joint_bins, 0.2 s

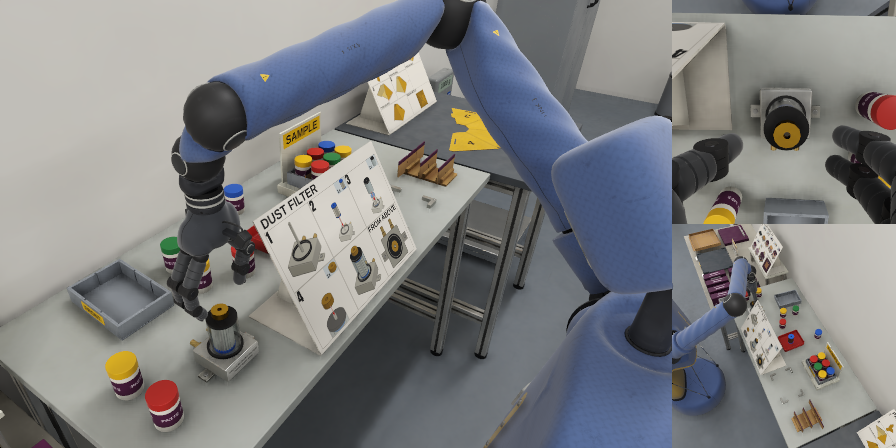R joints 131 8 -107 102 -70 36 88, 651 143 176, 1 1 -100, -12 99 1, 80, tips 0 -50 177, 15 54 178, -15 51 178. Torso joints 495. Base. Camera 46 486 774, 56 -60 -56, -72 -69 1

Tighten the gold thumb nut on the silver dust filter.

138 136 134 135 130 126 124 135 128 128 128 128 127 128 128 127 128 127 128 128 128
